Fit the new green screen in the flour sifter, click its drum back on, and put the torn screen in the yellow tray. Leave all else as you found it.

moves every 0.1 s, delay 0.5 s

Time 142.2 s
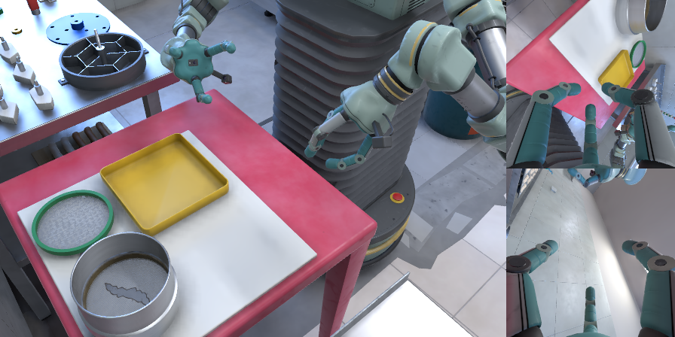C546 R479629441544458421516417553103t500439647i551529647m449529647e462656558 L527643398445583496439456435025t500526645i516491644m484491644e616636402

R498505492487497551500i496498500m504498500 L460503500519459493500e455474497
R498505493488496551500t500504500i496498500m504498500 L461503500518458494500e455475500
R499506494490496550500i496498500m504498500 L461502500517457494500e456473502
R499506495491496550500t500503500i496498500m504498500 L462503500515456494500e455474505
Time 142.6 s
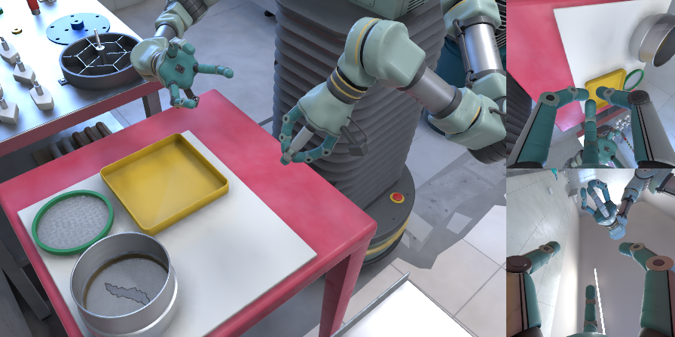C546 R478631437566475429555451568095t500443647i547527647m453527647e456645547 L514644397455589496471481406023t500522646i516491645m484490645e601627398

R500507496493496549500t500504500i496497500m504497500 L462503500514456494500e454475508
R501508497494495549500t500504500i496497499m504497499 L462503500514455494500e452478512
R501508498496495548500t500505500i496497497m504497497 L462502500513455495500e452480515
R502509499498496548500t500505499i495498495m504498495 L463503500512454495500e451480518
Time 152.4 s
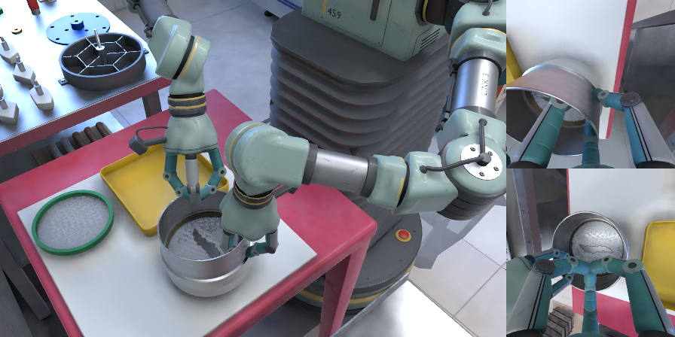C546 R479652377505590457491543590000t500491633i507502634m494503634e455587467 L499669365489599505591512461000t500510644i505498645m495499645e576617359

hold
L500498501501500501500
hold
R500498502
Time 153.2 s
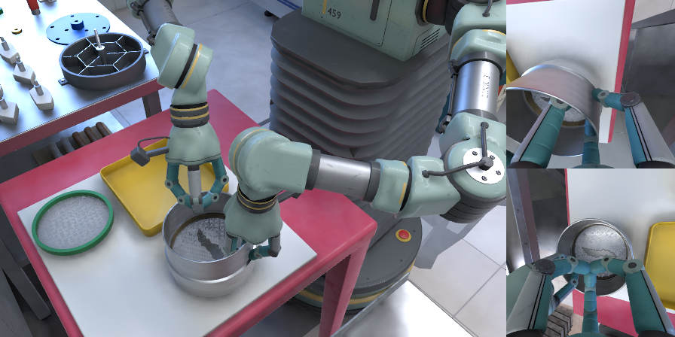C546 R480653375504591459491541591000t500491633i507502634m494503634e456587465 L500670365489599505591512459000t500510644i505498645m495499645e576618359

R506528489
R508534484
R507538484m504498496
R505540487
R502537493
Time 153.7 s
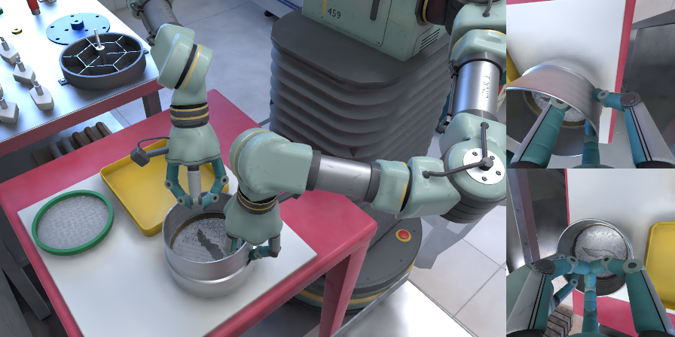C546 R480655374504591459491541591000t500491633i507502634m494503634e457589465 L500670365489599506591512459000t500510644i505498645m495499645e576618359

R500532496
R499523499
R500515501
R500508502500500500500
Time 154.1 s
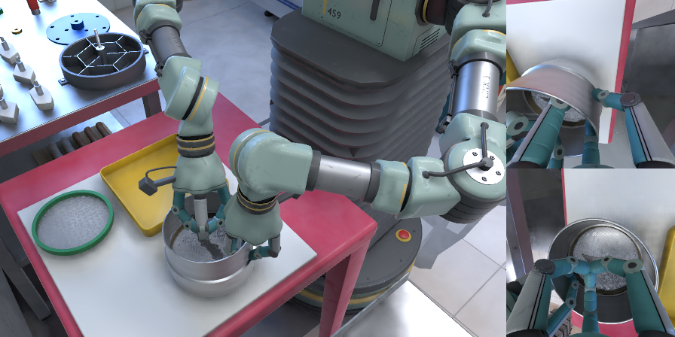C546 R482668369504591460491541591000t500491633i507502634m494503634e461598459 L500671365489599506591512459000t500510644i505498645m495499645e576618359

hold
hold
hold
R500504502i496499498 L500495501
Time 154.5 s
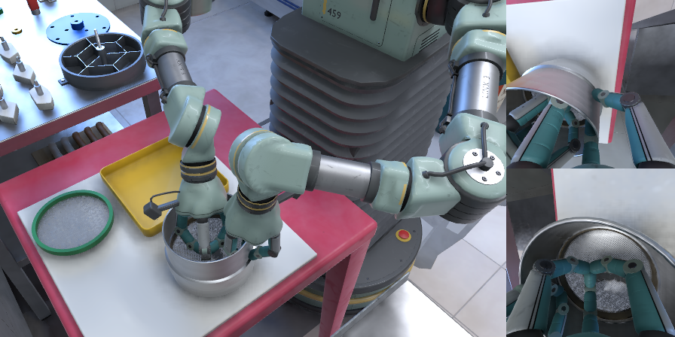C546 R482677367504591459491541591000t500491633i507502634m493503633e463604458 L500671365489599506591512459000t500510644i505498645m495499645e576618359

R500507502m504498498 L500494501
R501509502 L500492501
R501511502 L500490502
R501511502t500502499i496500498 L500492501
L500492501i464521459
Rt500502500
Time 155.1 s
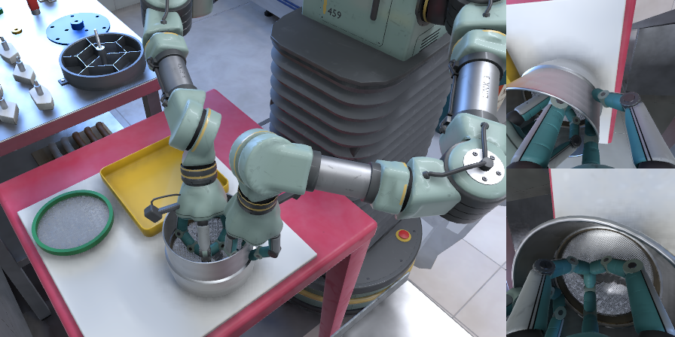C546 R482678367504591459491541591000t500491632i506502633m494502632e463605458 L500671365489599506591512460000t500510644i505498645m495499645e576618359

Rt500502500i496501499
hold
Rm503500499
Rt500501500i496502499
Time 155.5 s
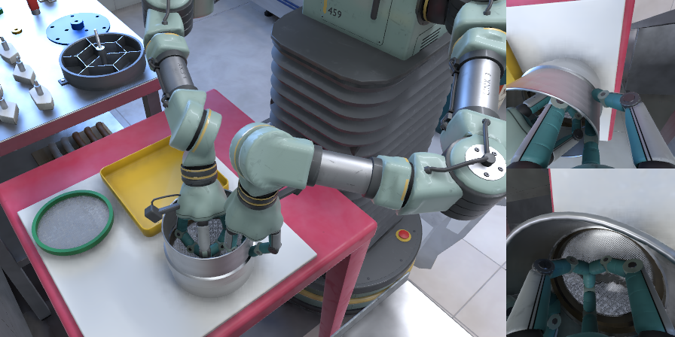C546 R482678367504591459490541591000t500491631i506501632m494501632e463605457 L500668365489599505591512460000t500510644i505498645m495499645e576617359

hold
Ri497502499
hold
L499500500t500471479
hold
Rm503501499
Rt500501500i497503499
hold
Rt500500501
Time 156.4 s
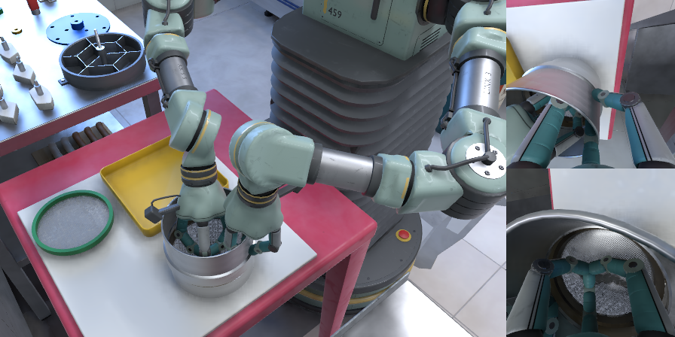C546 R482678367504591459490541591000t500491631i507501631m494501631e463606457 L500667365489599505591512460000t500510644i505498645m495499645e576616359

Rt500500501
R501507502
R501498503 L499494501
R501486503 L500491501
R501472504m502501500 L500489501
R501455505 L501489502
R501442508t500502499i496500498m503499498 L501490502
R500436513t500500501i500502501m499501501 L501491502
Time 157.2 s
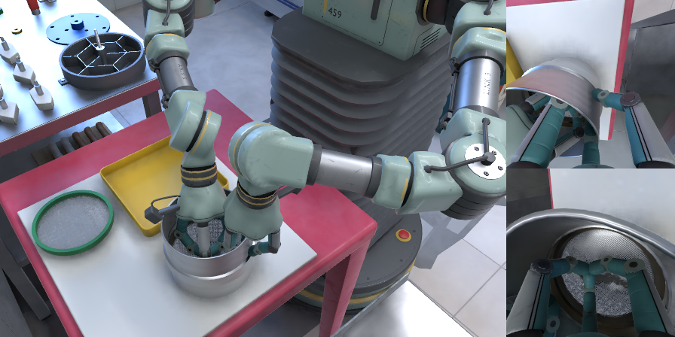C546 R482678367504591459490541591000t500490630i507501631m494502631e463605457 L500668365489599506591512460000t500510644i505498645m495499645e576616359

R495435520t500501501 L501491501
R491442530501499500500t500491501i510508500m490506500 L502489501500500501500
R489456544504498499500t500486501i515510500m486509500 L503485501
R489471556507497498500i513508500m488507500 L506483502500500503500
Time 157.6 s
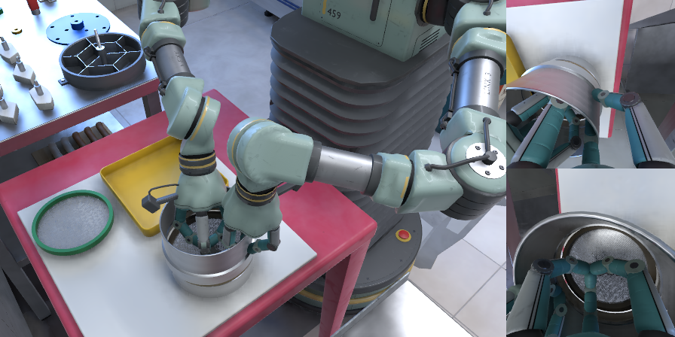C546 R482667368504591460491541591000t500490631i507504632m494503632e461597459 L499665365489599506591512459000t500510644i505498645m495499645e576615358

R490483564509497498500t500494500i507503500 L514483503501500506500
R491492564510496498500 L523485503502500510500
R494502555510496498500i500499500 L534489504503499515500
R497512541511496498500i499499500m501500500 L541492504504499520500
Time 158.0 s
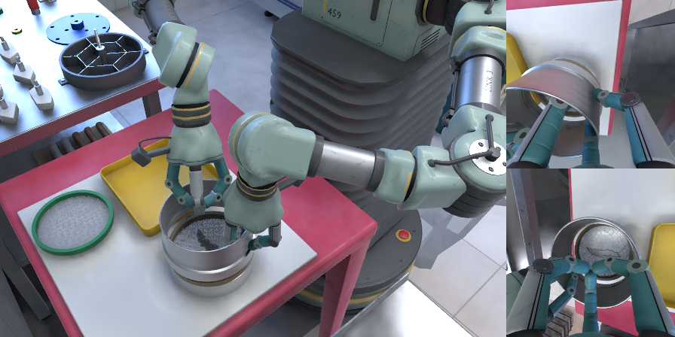C546 R480648376504592460490540591016t500484633i513510633m487508632e456584467 L500662365488599506590513459000t500510644i505498645m495499645e576613358

R499522521510496498500m501499500 L542494505504499522500
R502530504510496498500t500501500i499499500 L539495504504500523500
R504536490509497498500 L533495504504500523500e569527512
R505539482508497498500i499499500m501499500 L529495503505500523500
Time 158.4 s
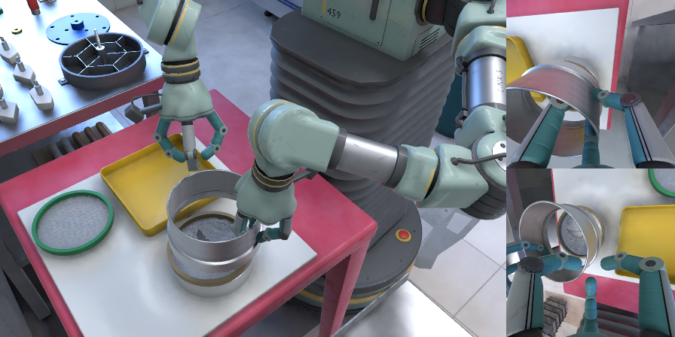C546 R477644397508595470487531594031t500477633i520513633m480512633e448578480 L506657366479598507589522460000t500510644i505498645m495499645e587614356

R505540477507497499500i499499500 L527495504505500523500
R505537478506497499500 L525494503504500522500
R505530482505498499500 L522495504503500520500
R503522487504499499500 L518495503503500517500
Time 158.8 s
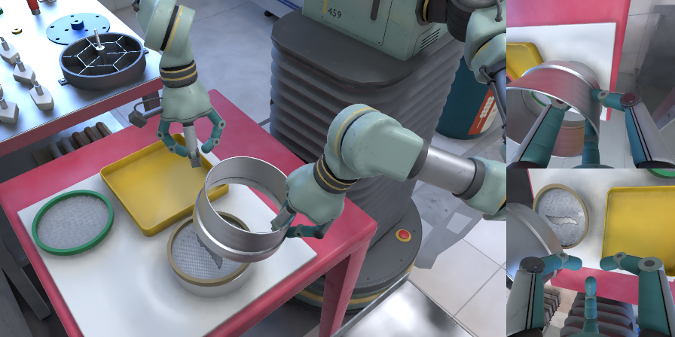C546 R477655400512598483483519597029t500478632i519512633m481511633e448582478 L519656367452587512579548462000t500510644i505498645m495499645e612623357

R502513492 L512496503502500512500
R501508496 L507496502501500508500
hold
R500501500500500500500 L502498501501500502500
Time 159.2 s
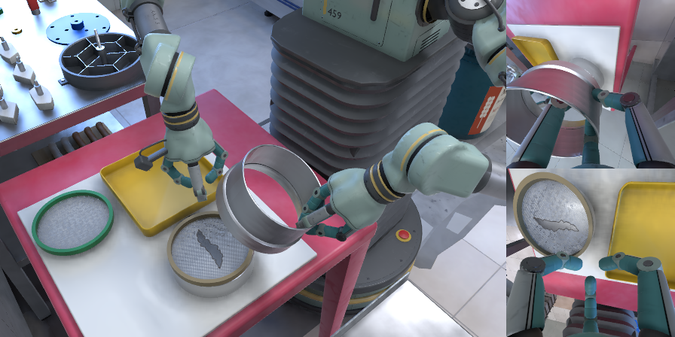C546 R479666394513599490481512597027t500478633i519511633m481511633e455591467 L526654368434574515567566465000t500510644i505498645m495499645e633628363

R500499501
hold
hold
L500498502
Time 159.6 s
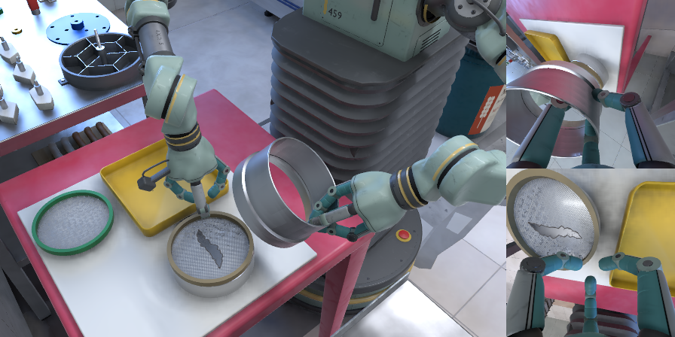C546 R479670391514599492480511597027t500478633i518511633m482511633e457594463 L529653368427566516559574466000t500510644i505498645m495499645e641628367

Lm538520458
R500501501
R500507501
R500513500
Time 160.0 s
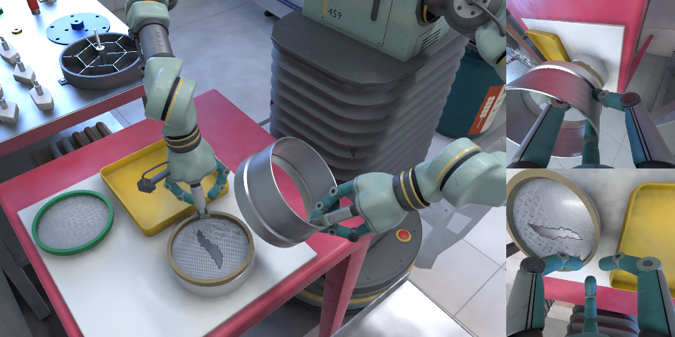C546 R479670391514599492480510597027t500478633i518511633m482511633e457594463 L529653368426566517558574467000t500510644i505498645m495499645e641627367

R500517500
R500518500t500505500i496497500m504498500
R500515500
R501512501i496497500m504498500
Rt500504500i495498500m504497500
Rt500504500i495498500m504497500
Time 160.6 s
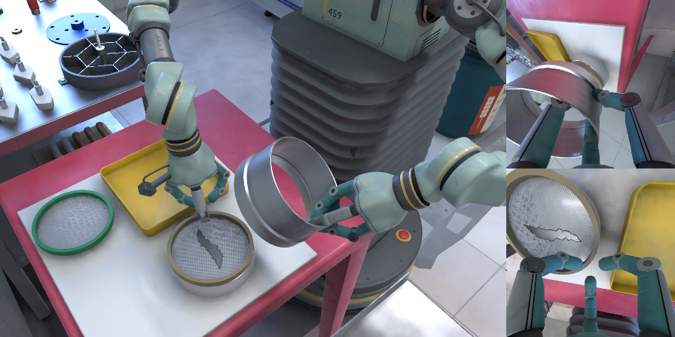C546 R479674391514599492480510597027t500478633i518511633m482511633e458596463 L529653368426566517558574467000t500510644i505498645m496499645e641628367

R500500502t500504500i495498500m504497500
Rt500504500i496497500m500500499
Rt500499500i499499499m502499499
Rt500503497i495496495m507496495
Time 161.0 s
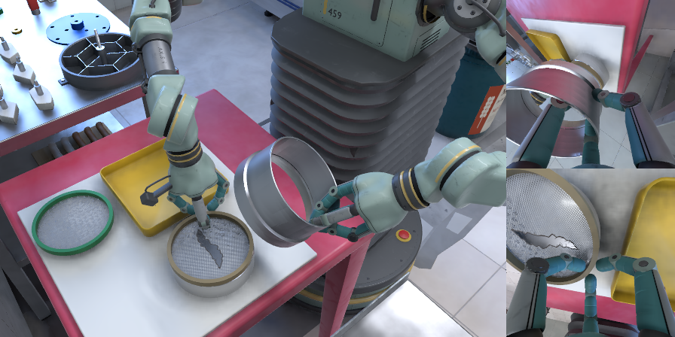C546 R479679391514599492480510597017t500484633i514508633m486508633e458600462 L529653368426566517558574467000t500510644i505498645m496499645e641628367

Rt500506495i490493491m511493492
Rt500509494i488492489m512492490
Ri489493491m508492493
Rt500508496i489493491m506492495
R500492501m505491496
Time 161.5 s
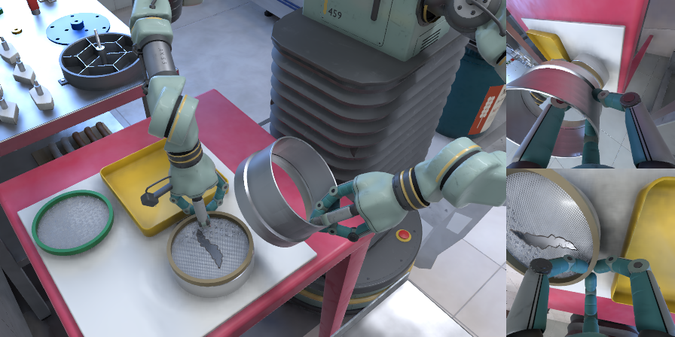C546 R479679391514599492480511597010t500487632i510507633m488507633e458600462 L529653368426566517558574467000t500510644i505498645m496499645e641628367

R500484501500499500500
R495474506500495501500
R489468514501491501500
R477473528501486501500i489492490m504491495
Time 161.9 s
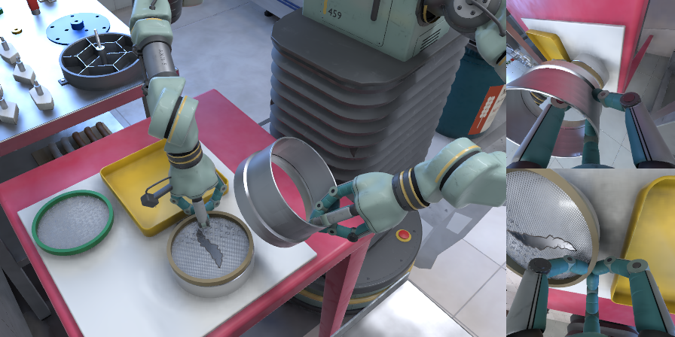C546 R479679391514599492480510597005t500488630i508506632m495507629e458600462 L529653368426566517558574467000t500510644i505498645m496499645e641628367

R466483540502484501500
R459494549502483501500i489492489m503490495
R456498552502483501500
R455501553502483500500
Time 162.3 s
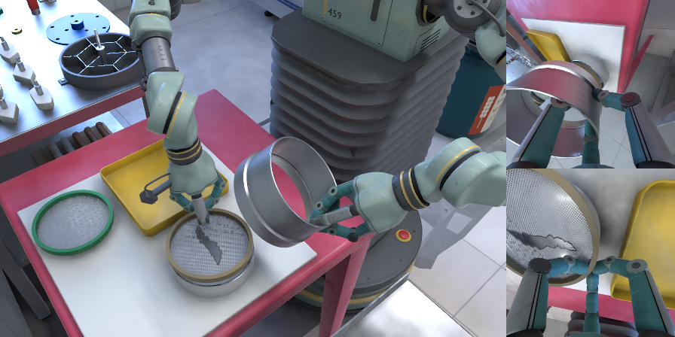C546 R478674391514599493477510597004t500488631i508505632m495506630e457595463 L529653368426566517558574467000t500510644i505498645m496499645e641628367

R455502552502483501500
R456505551502483501500m502489495
R458508549502484501500
R464508543502486501500
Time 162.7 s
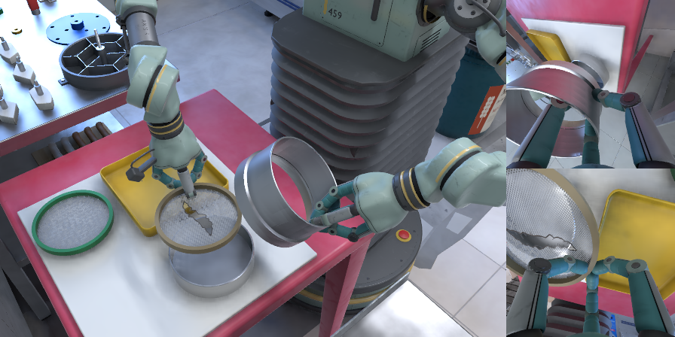C546 R467669404513599497460508591004t500488631i508505632m495506630e449591475 L529653368426566517558574467000t500510644i505498645m496499645e641628367

R472506534502489500500
R483503522
R492501511m501488496
R498499504500499500500 Li463521459
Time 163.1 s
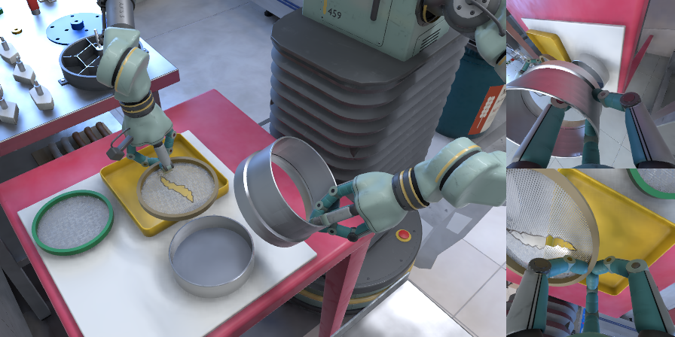C546 R451671423512599503441505581004t500488631i508505632m495506630e442589489 L529653368426566517558574467000t500510644i505498645m496499645e641627367

R500499501
hold
hold
hold
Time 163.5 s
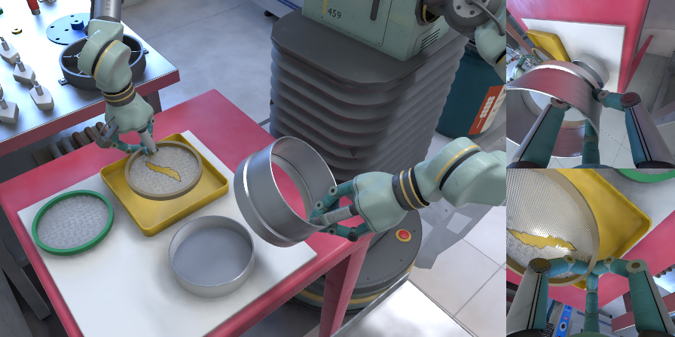C546 R443673432512599505434504575004t500488631i508505632m495506630e440590495 L529653368426566517558574467000t500510644i505498645m496499645e641627367

R501510502498500498500i490491488m500488496
R501521502496500496500
R503529500
R504529497
R505524496
R504518496t500507497i492493491m502495498
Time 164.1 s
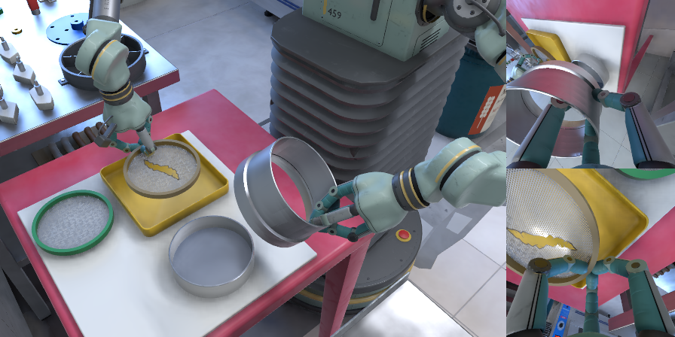C546 R443673432512599506433504574004t500487631i508505632m494506630e440590495 L529653368426566517558574467000t500510644i505498645m495499645e641627367

R503511498t500502499i497498497m500497499
Rt500499500i501500500m499500500
Rt500497500i502501500m498501500
Rt500496500i503502500m497502500
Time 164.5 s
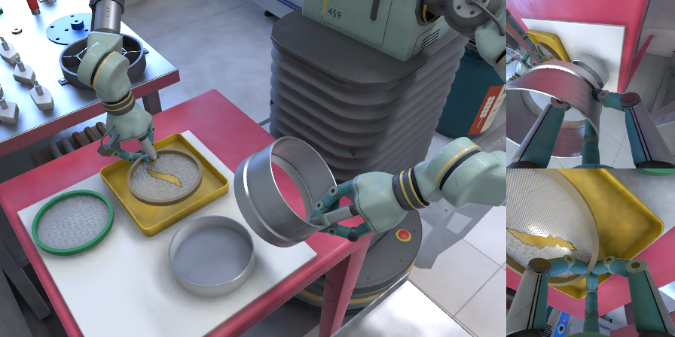C546 R444683431515599503433508574004t500487631i508505632m494506630e440597495 L529653368426566517558574467000t500510644i505498645m495499645e641627367

Rt500496500i504502500m496502500
Rt500488502i512506500m488506501
Rt500490501m488505501
Rt500491503i508504500m490504502
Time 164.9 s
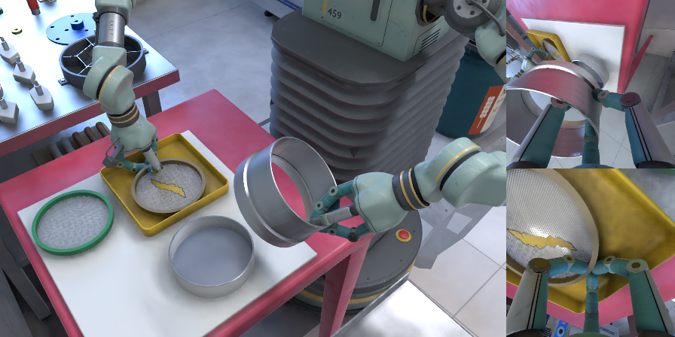C546 R445686430515599502433508574006t500486631i509506633m494506631e440599494 L529653368426566517558574467000t500510644i505498645m495499645e641627367

Rt500495502
Rt500496502
Rt500492500i504503500m495502500
R501492501t500492500
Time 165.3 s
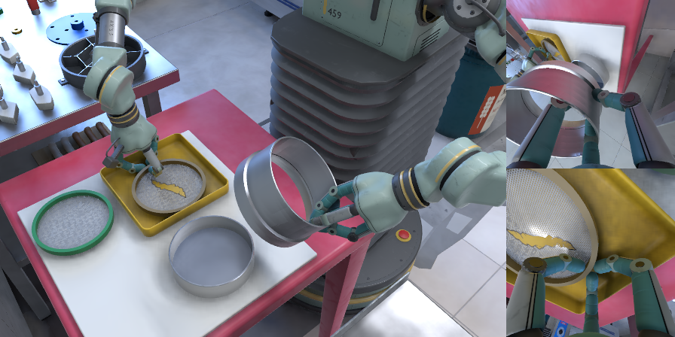C546 R445686430515599502434508574026t500476632i518510632m485511631e440599494 L529653368426566517558574467000t500510644i505498645m495499645e641627367

R501482501t500496500i497498500m502498500
R500466501499501501500t500510500i496497500
R498455500499502502500t500512500m504498500
R485456494497505505500t500501499i499499499m501499499
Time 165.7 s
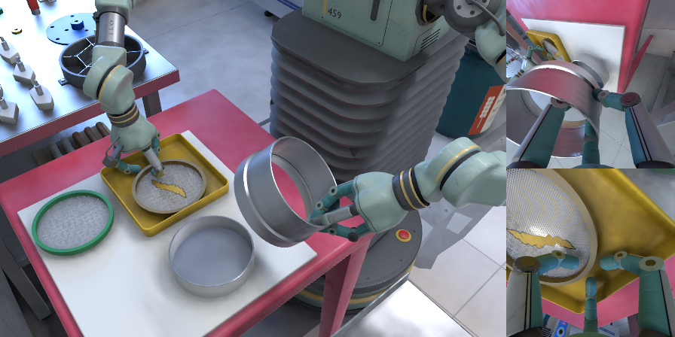C546 R445686430515599502434509574035t500472633i521512632m480512632e440599494 L529653368426566517558574467000t500510644i505498645m495499645e641628367

R470465486496507508500t500502498i493496497m507496497
R454479479494510510500t500501500i499500500m500500501
R446490474494511511500t500505499i495498498m504498498
R442499472494511511500t500502501i502502502m498501502
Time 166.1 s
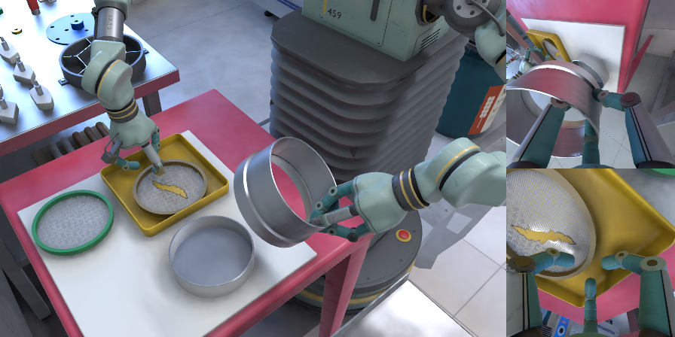C546 R445678430514599501434508575032t500474633i520511632m480511632e440594495 L529653368426566517558574467000t500510644i505498645m495499645e641627367

R442505472494511511500t500502500i499499500m502499499
R445511473494510511500t500502501i503501502m498501502
R450517476494509510500i502501501
R459518481495507509500m498501501
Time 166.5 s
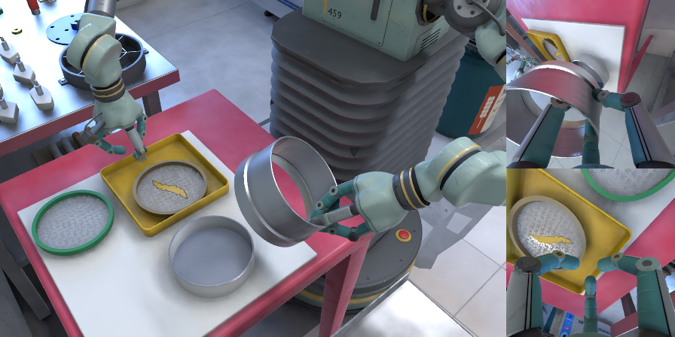C546 R434669425506600496440507580026t500476632i517509631m483510632e441589494 L529653368426566517558574467000t500510644i505498645m495499645e641628367

R469515487496505507500
R482509493
R492504497
hold
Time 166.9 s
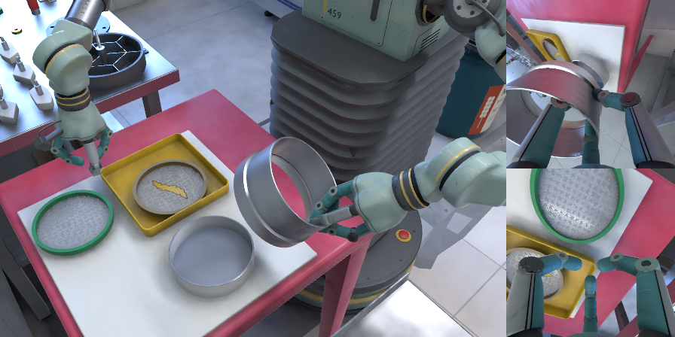C546 R413672414492599489450505587025t500479632i518510632m483510632e444595484 L529653368426566517558574467000t500510644i505498645m495499645e641627367

hold
R501499502
hold
R500502502
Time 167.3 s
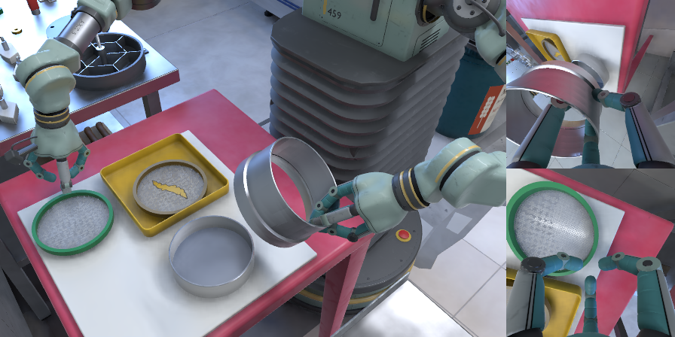C546 R404676410486598487454505589026t500479632i518511633m482510633e447601478 L529653368426566517558574467000t500510644i505498645m495499645e641627367

R499510502
R498517502
R498522502
R499521501t500505500i496497500m505498500
R500518502
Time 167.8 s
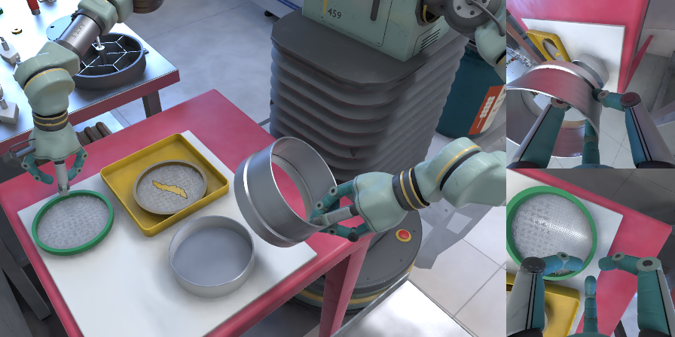C546 R404677410485598487454505589026t500479632i518511633m482510633e447601478 L529653368426566517558574467000t500510644i505498645m495499645e641627367

R500513502t500505500i496497500m505497500
Rt500504500i495498500m504497500
R501502502t500504500i495498500m504497500
Ri495498500m505497500
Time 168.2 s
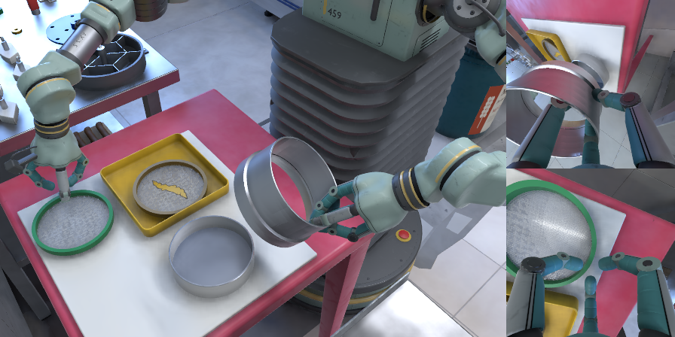C546 R403684410486598487454505589023t500481633i517510633m483510633e449607475 L529653368426566517558574467000t500510644i505498645m495499645e641627367

Rt500504501i495497500m500500499
Rt500500499i498498498m503498497
Rt500504497i494496494m507495494
Rt500507494i490492490m513492490
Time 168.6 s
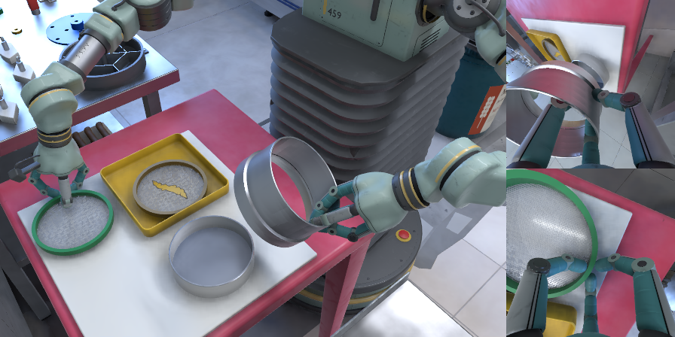C546 R403687410485598486454505589012t500487632i512507633m488507633e450609474 L529653368426566517558574467000t500510644i505498645m495499645e641627367

Rt500508495i489492491m513491490
Rt500508495
Rt500508496i494491494
hold
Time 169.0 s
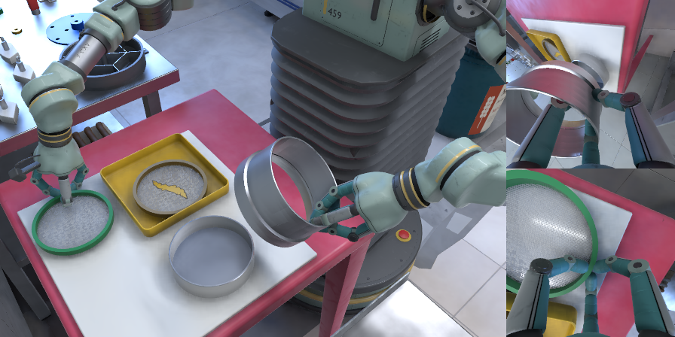C546 R403687410485598486454505589008t500488631i508506631m490507632e450609474 L529653368426566517558574467000t500510644i505498645m495499645e641627367

hold
R502497502
hold
Ri495490494m510491490
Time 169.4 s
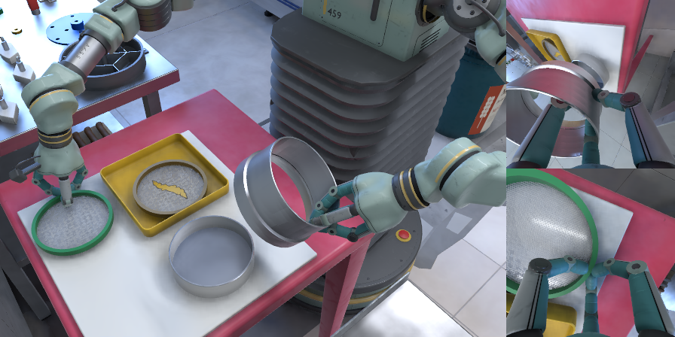C546 R403687410485598487454505589005t500488630i505507630m492506632e450609474 L529653368426566517558574467000t500510644i505498645m495499645e641627367

hold
hold
R501490503i496489495
R501480502
R502465502500499500500
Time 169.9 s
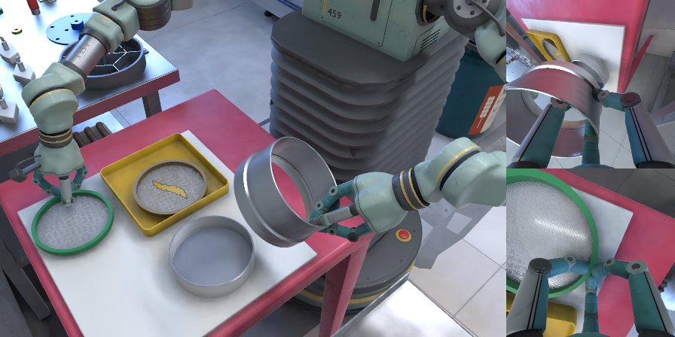C546 R403687410485598487454505589004t500488631i505506630m492506632e450609474 L529653368426566517558574467000t500510644i505498645m495499645e641627367

R505454501500498500500
R520454496500496500500
R537462489500495500500
R552477484500494500500t500509495i497489495m510490489
R560488481500493500500
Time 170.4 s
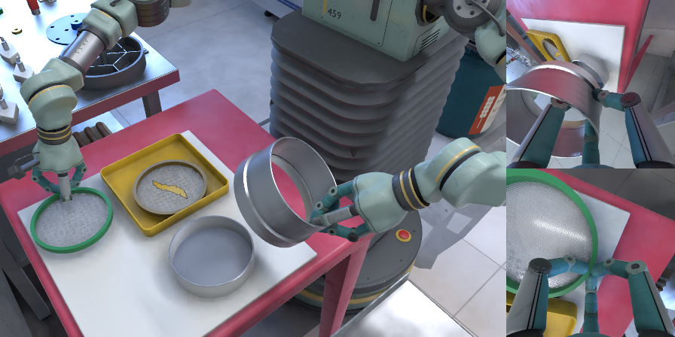C546 R403682410485598487454505588004t500488631i505506631m492506632e449605476 L529653368426566517558574467000t500510644i505498645m495499645e641627367

R564496479500493499500
R565498478500493499500i498488495e510491485
R565500478500494499500e513493480
R565500479499494500500e514493479
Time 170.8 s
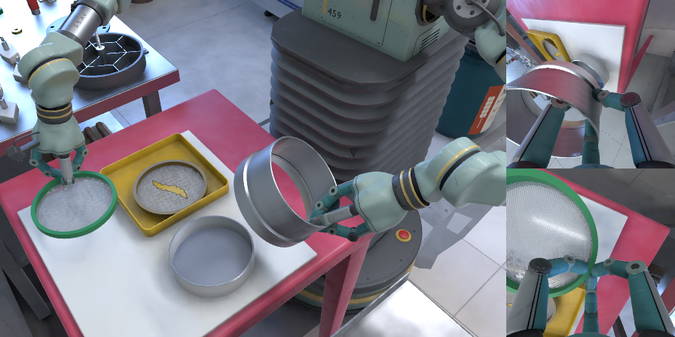C546 R413669406485598486449505586004t500488631i505506631m492505633e447595479 L529653368426566517558574467000t500510644i505498645m495499645e641627367

R565502479499494500500
R565503479500493499500
R562504479500493499500i499488496m509490489
R559504481500494499500
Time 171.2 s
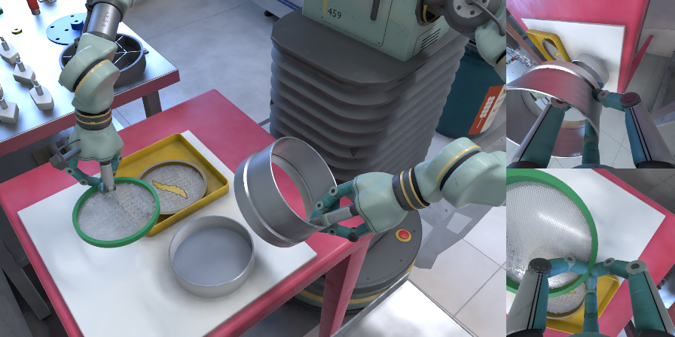C546 R434668399487598485443505582004t500488631i505506631m492505633e449590475 L529653368426566517558574467000t500510644i505498645m495499645e641627367

R549503484499495500500
R537502489
R522501494500498500500
R510500498500499499500
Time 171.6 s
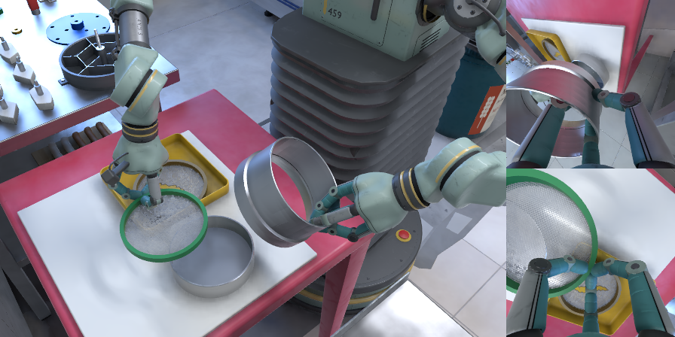C546 R455670391488598484437505577004t500488631i505506631m492505633e455589467 L529653368426566517558574467000t500510644i505498645m495499645e641627367

hold
hold
R500498502
hold
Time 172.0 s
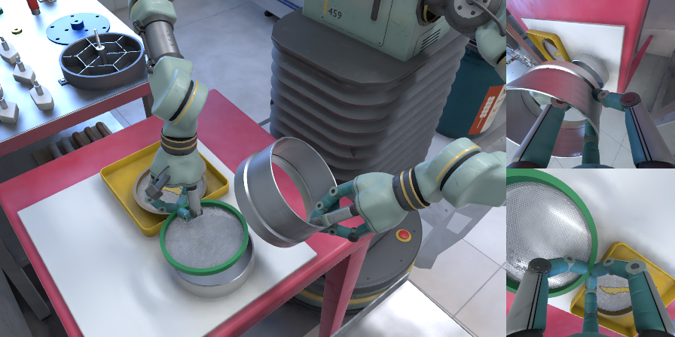C546 R469671386489598483433505574004t500487631i505506631m492505633e460590461 L529653368426566517558574467000t500510644i505498645m495499645e641627367

R501501501498500499500
R501507500496500497500i500489496m509489488
R502513500495500496500
R501516500495500496500
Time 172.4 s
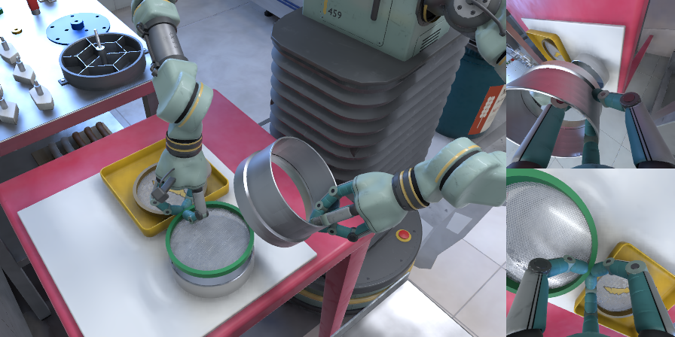C546 R470671386490598483433505574004t500487631i505506631m492505633e460590461 L529653368426566517558574467000t500510644i505498645m495499645e641627367

R500514501496500497500
R498510503
R496505505499500500500
R496502507501500501500
R496500506502500502500
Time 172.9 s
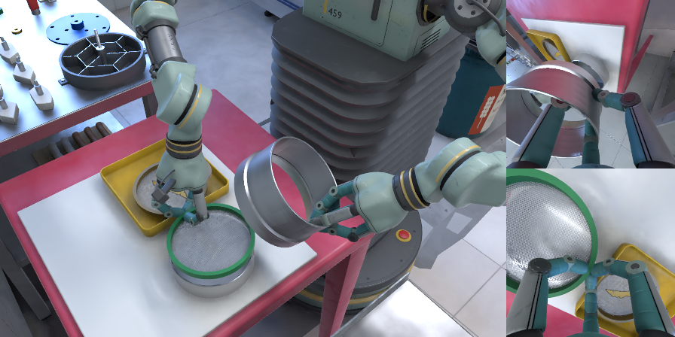C546 R470674385493598480433510574004t500487631i505506631m492505633e458593462 L529653368426566517558574467000t500510644i505498645m495499645e641627367

R498499504504500504500
R500499502504500504500t500505497i499496498m505494494
R501500501503500503500t500501500i499500500m501500500
Rt500498500i501501500m499501500
